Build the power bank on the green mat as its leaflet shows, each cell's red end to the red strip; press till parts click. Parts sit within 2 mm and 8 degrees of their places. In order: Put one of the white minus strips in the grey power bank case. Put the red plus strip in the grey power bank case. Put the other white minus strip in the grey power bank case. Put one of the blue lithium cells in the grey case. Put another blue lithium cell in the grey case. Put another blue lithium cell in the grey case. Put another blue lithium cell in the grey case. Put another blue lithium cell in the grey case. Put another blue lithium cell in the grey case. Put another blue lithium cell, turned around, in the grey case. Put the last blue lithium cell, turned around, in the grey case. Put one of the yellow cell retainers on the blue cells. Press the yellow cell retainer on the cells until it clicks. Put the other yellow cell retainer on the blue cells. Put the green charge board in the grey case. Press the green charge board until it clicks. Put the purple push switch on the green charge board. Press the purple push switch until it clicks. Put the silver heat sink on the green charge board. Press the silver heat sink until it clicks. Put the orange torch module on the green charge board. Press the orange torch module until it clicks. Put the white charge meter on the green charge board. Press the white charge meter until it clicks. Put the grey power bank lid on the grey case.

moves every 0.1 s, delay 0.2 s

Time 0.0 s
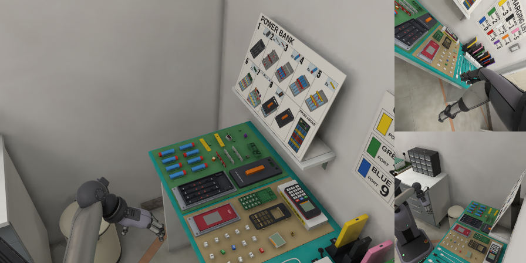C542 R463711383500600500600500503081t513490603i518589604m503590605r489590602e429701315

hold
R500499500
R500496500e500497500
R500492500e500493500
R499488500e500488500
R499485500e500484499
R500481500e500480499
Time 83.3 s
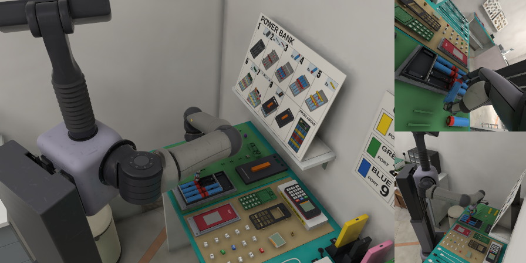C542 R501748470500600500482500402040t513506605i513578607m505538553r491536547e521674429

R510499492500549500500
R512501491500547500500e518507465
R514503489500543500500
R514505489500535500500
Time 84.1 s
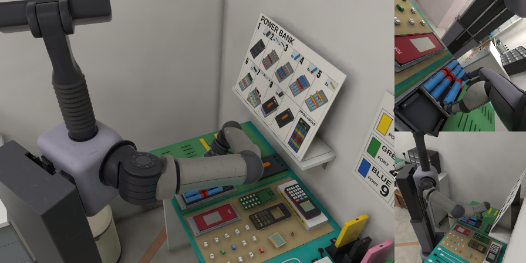C542 R510750463500600500408500460040t513506605i513578607m505538553r491536547e532677409

hold
hold
hold
R500500500
R500502501
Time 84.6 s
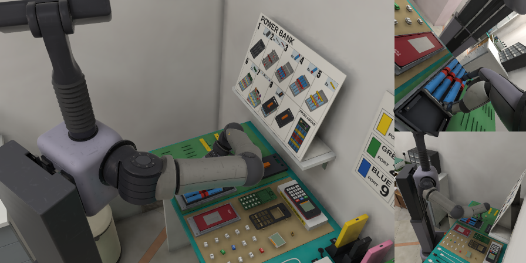C542 R510750463500600500408500460040t513506605i513578607m505538553r491536547e532677408

R500503501
R499504501
R499505500t502516499i499486501
R498505500
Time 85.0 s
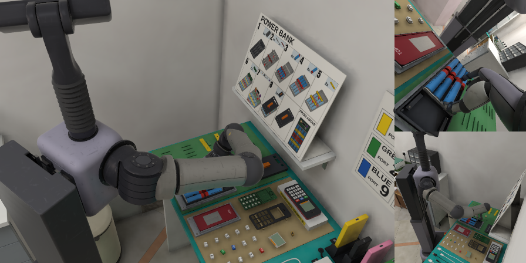C542 R510751464500600500408500460040t513506605i513578607m505538553r491536547e531678409

R498505500
R499504500
R499506500
R499499500
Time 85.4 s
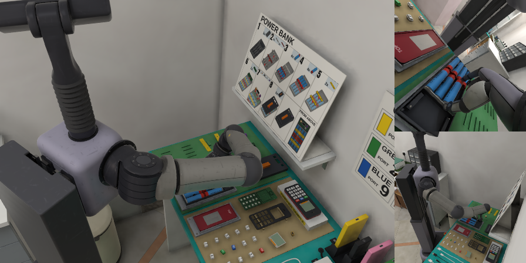C542 R510753464500600500408500460040t514506605i511579606m505538553r491536547e531678410

hold
Rt499515499i502485501
hold
hold
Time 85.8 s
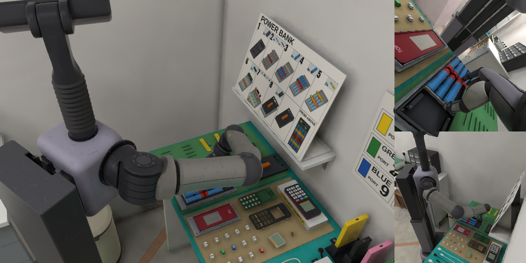C542 R510753464500600500408500460039t514506605i511579606m505538553r491536547e531678409

hold
hold
R499499500t500509500i501491501
Rt500502500i500498500
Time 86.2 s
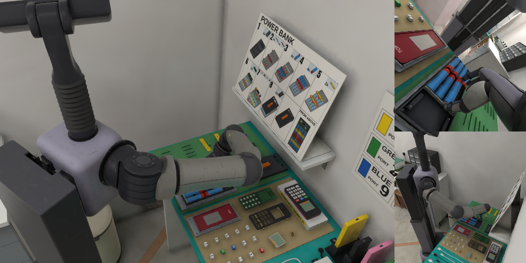C542 R510753464500600500408500460039t513506605i512579606m505538553r491536547e531678409

R499498500t500499500i500501500
R499496500t500498500i499502500
R498488500t500497500i500503500
R494481502t500493500i500504499m500500501r500499501
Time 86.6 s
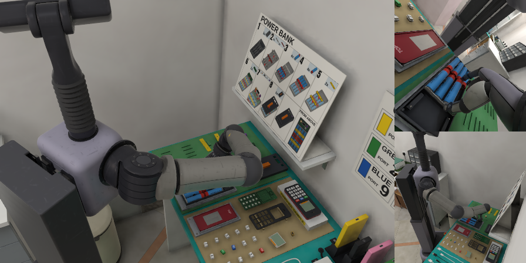C542 R510752464500600500408500460042t513504605i512581606m505538553r491536547e531678409

R479484509t500491500m500499505r500499504
R462491517m500500505
R449499522t500496500i500501500m500500505r501499505
R446504524m500500505r501499505
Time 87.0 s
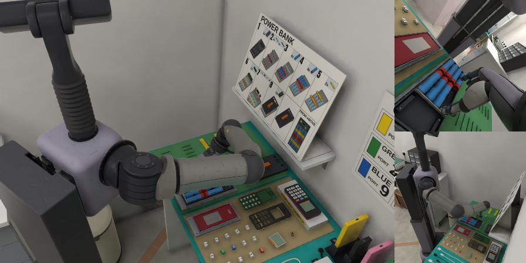C542 R502747467500600500408500460053t513495605i512583606m505537557r491535550e531676411

R452509521t500499500i500501500
R460513517r500500503
R470515513m500500501
R479515509m500500501
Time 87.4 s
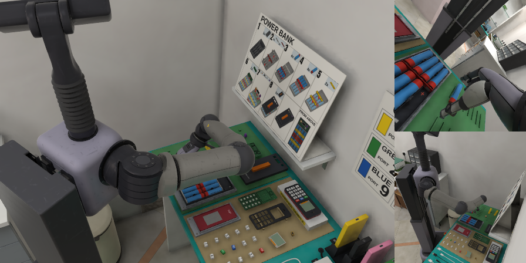C542 R487750474500600499408500460054t513494605i512584605m505537561r492534555e526679421

R488510505
hold
hold
R499500500
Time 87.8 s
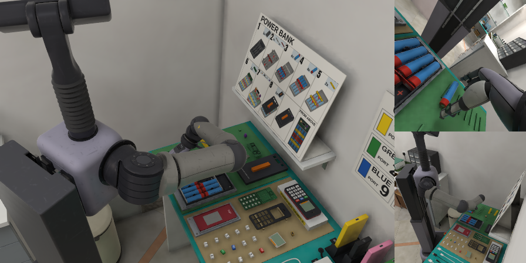C542 R482754476500600500408500460054t513494604i512584605m505537562r492534555e522681425

hold
R499501500t500504500i501497500
R499506500t500505500i501497500
R499512499501500500500i500498500
R499511499t500504500i500501499
Rt500504500i500502499
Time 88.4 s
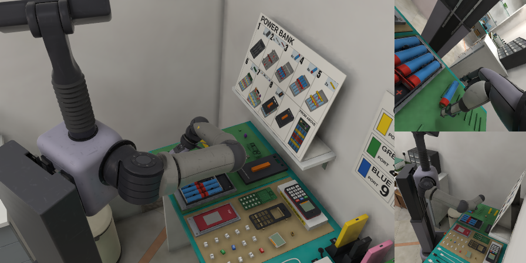C542 R481756476500600500408500460047t513498605i513579607m505537562r492534555e522682425

Rt500505500i500507498
hold
Rt500505501i500501500
Rt500511501i500492502m500500497r500500498
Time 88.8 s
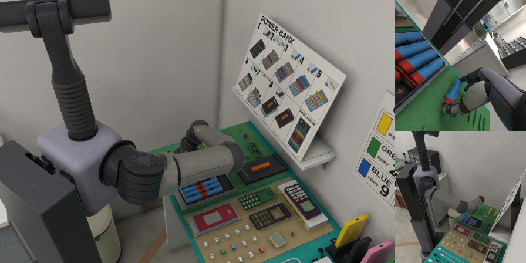C542 R481758476500600501408500460044t513502605i513580606m505537562r492534555e522683425

Rt501516500i501485502
R499497500r500500497
R500489500t501515499m500500497
R504481499500498500500i500487501r500500498
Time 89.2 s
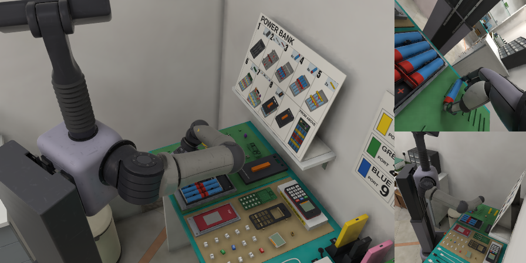C542 R481758476500600501408500460040t513505605i513578607m505537560r492534554e522683425

R515477495500487499500m500500497r500500498
R525479491500473500500m500500497r500500498
R528484490500461500500e497491509
R525489492500455500500m500500498r500500498
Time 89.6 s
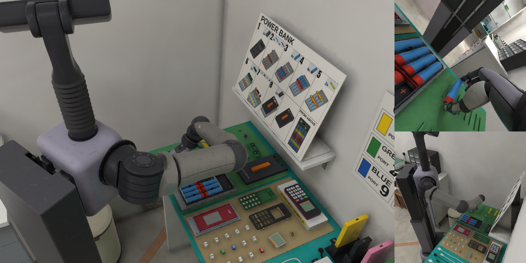C542 R485752475501600501412501452040t513505605i513578607m505537557r492534551e523679424

R518493494499452499500
R513496496499450499500m500501498r500500498
R509498497500449499500
R507499497500449500500
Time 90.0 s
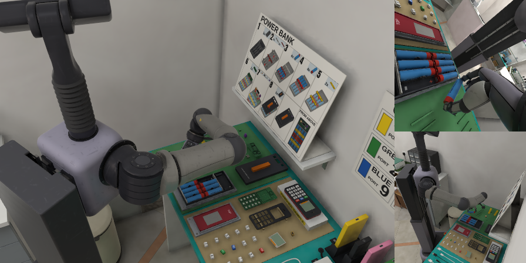C542 R494748472500600501458501409040t513505605i513578607m505537554r492534549e520676430

R507499497500450500500r500501499
R507499497500451499500
R506499497500451499500
R506499498500450499500
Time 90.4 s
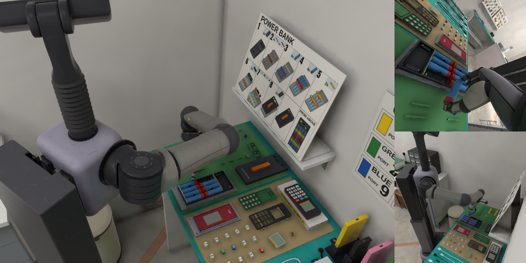C542 R497748472499600501512501401040t513505605i513578607m505538553r492535548e518672434

R505500498500450500500r500501499e504488498
R505499498500450500500
R505499497500451500500
R506499497500451499500
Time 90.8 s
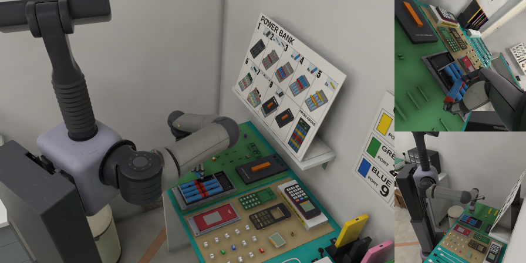C542 R499748471499600501568501427040t513505605i513578607m505538553r492535547e519667434

R505500498500451499500
R506500498500451499500
R508501497500452500500
R511502495500455500500e515484478
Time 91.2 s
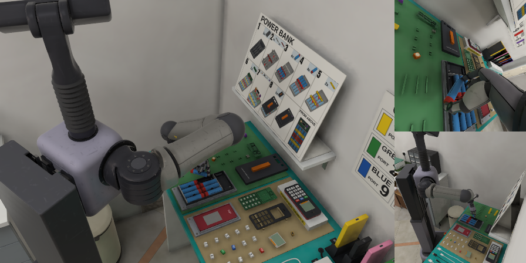C542 R502748470500600500599501488040t513505605i513578607m505538553r492536547e522660431

R512504495500464500500e514490478
R511505495500475500500
R507503497500486500500
R503501499
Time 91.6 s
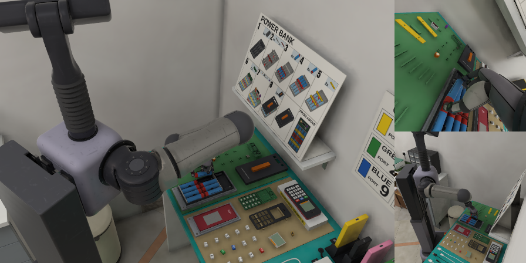C542 R506749469499600500595501532040t513505605i513578607m505538553r492536547e527656423

hold
hold
hold
R499500500
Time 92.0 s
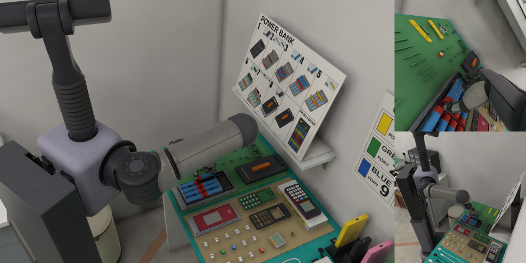C542 R507750468499600500592501540040t513505605i513578607m505538553r492536547e528655422

R499501500
R499503499
R499504499
R499505500
R499505500
R499505500
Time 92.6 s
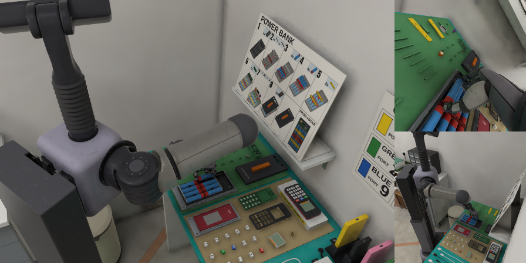C542 R507752468499600500592501540040t513505605i513578607m505538553r492536547e527656423

R499505500
R499506500t500516499i500486501
R499499500
hold
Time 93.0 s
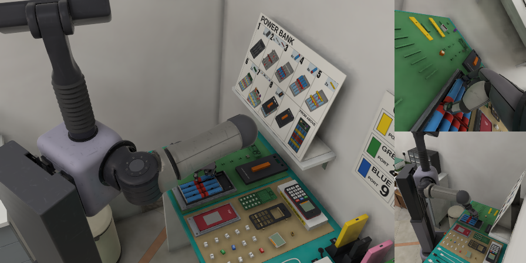C542 R507753468499600500592501540040t512505605i513578607m505538553r492536547e527657423

hold
hold
hold
hold
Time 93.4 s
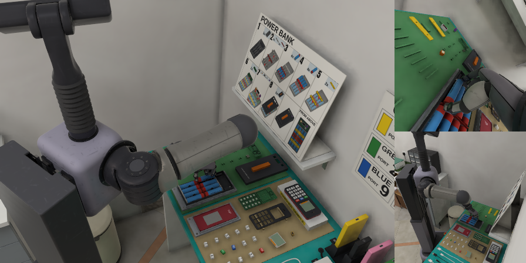C542 R507753468499600500592501540040t512505605i512578607m505538553r492536547e527657423

Rt501512500i501489501
R499499500t500504500i500496500
R499498500t500499500i500501500
R499497500t500498500i500502500
R499492500t500497500i500503500
R499488502t500496500i500502499
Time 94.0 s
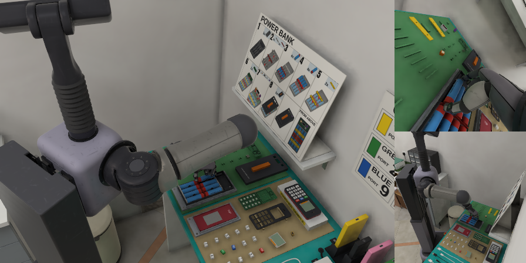C542 R507752468499600500592501540043t512503605i512580606m505538553r492536547e527657423

R500487511t500493500i500503499m500499502r500499502
R501490521t500493500m500499505r500499504
R502494524m500498506r500500505
R501497520i500504499m500499506r500499505
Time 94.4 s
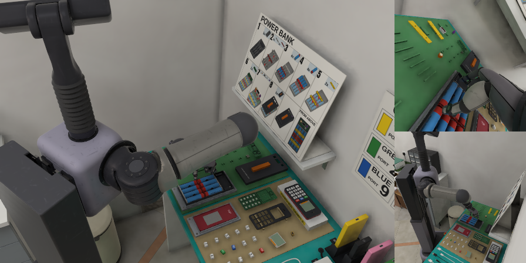C542 R507749470499600500592501540048t512498605i512580606m505537554r492535548e527654424

R500499512t501499500i500504499m500500505r500499504
Ri500504499r500499504
hold
hold
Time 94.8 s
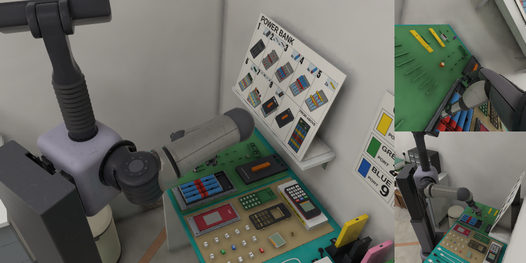C542 R508748477499600500592501540054t513494605i512584605m505536562r492534554e525654426

hold
Rt500499500i500501500
Rt500498499i500502499
Rt500497499i500503499
Rt500497499i500504499
hold
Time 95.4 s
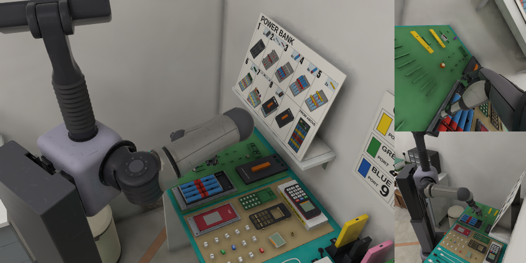C542 R508748477499600500592501540056t513492604i512585605m505536562r492534555e525654426

hold
hold
hold
R501499510501500500500t500507501i500497501
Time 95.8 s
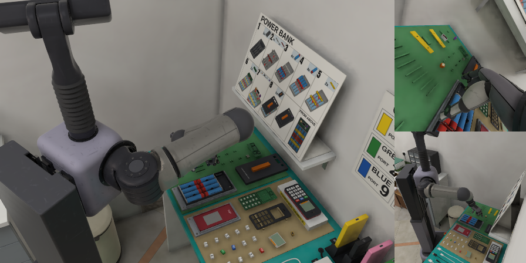C542 R508748477499600500592501540060t513490603i512589604m505536562r492534555e525654426

R503500523503499501500t500511498i500490499
R504501539506498502500t500514493i500489496
R505502551509497503500t500513487i500487488
R506504557511497504500t500511489i500489488e491516513
R507506557511496504500t500511492i501490491e490520514
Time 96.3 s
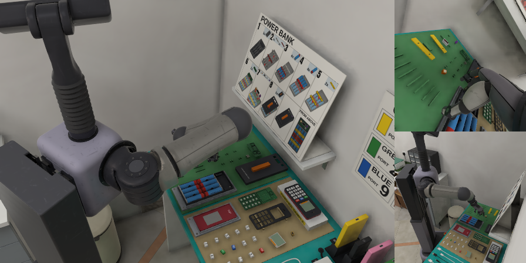C542 R509748486498600504591500541041t513503600i512577602m505536562r492534555e523656430

R505514546508497503500t501510497i502490497
R504520534i502491499
R501522524i501495500
R501520517t500501500i500495500
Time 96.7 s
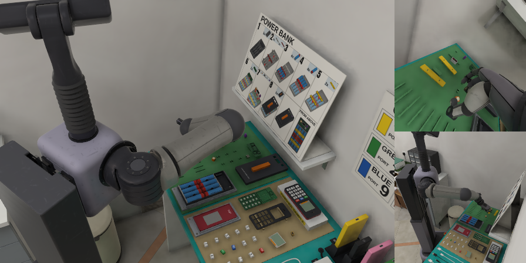C542 R511752505493599515590500545022t514516591i514564592m505536562r492534556e518663435

R500513509
R500506504t500501500
Rt500503500
Rt500501499i500498499
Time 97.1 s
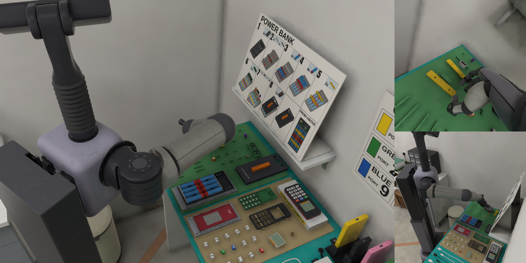C542 R512759511493599516589500545016t514518591i514558592m505536562r492534556e515669438

Rt500504499i501495498m500500498r500500498
R499500500t500501500i500499500m500501500r500499500
R498503503i499502501m500500501
R496507507500500501500i499503501r500500501
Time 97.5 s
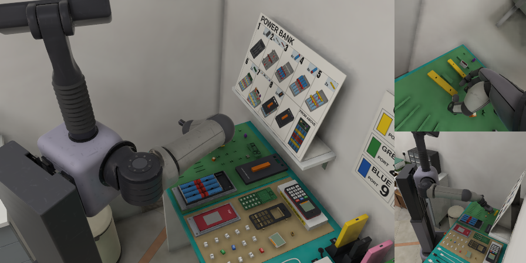C542 R512759511493598516589499545012t514521590i515554590m505536561r492534555e515669438

R496510507
R497510504
R499507501
hold
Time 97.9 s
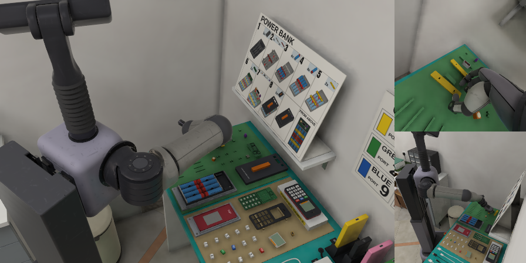C542 R511762513492598516589500545013t514521590i514557592m505536563r492534555e512672440

hold
hold
Rt501504500i501496500
Rt501505500i501495500
hold
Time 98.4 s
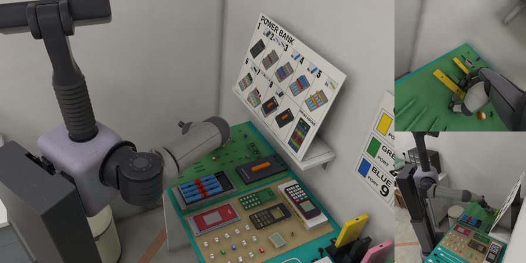C542 R511763513492598516589500545012t514522591i514557592m505536563r492534555e512673440

Ri500495500
Rt500502500i500495500
Ri500495500
Rt500498499i500499499
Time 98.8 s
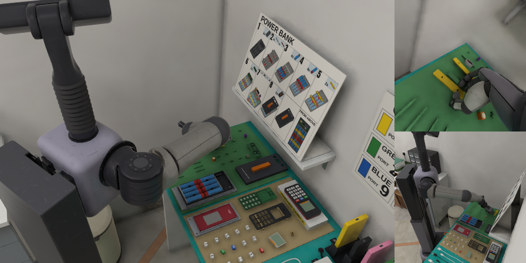C542 R511763513492598516589500545005t515526591i515551592m505536563r492534556e512673440

Rt500501498i501497498m500500499r500500499
Rt500504497i501495497m500500497r500500497
Ri501496498
R499497500t501506498i501495498m500500497
